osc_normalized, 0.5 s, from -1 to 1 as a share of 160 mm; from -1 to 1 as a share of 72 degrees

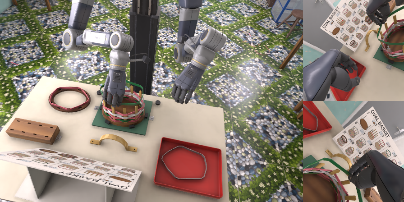R 484 -3 164, 12 -15 -98, 98 20 9, 0, tips 15 41 123, 21 52 125, 4 53 125, -12 47 122, -28 50 109. L 435 237 217, 0 0 -100, -86 51 0, 18, tips 15 -31 124, 21 -63 125, 4 -63 125, -13 -64 122, -28 -65 110. Base. Camera 977 170 813, -63 -5 -77, -16 98 7

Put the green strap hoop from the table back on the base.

[0.003, -0.001, -0.106, 0.000, 0.000, 0.000, 1.00, 0.000, 0.000, 0.000, 0.000, 0.000, 0.000, 0.000, 0.000, 0.000, 0.000, 0.000, 0.000, 0.000, 0.000, 0.000, 0.000, 0.000, 0.000, 0.000, 0.000, 0.000, 0.64, 0.000, 0.000, 0.000, 0.000, 0.000, 0.000, 0.000, 0.000, 0.000, 0.000, 0.000, 0.000, 0.000, 0.000, 0.000, 0.000, 0.000, 0.000]
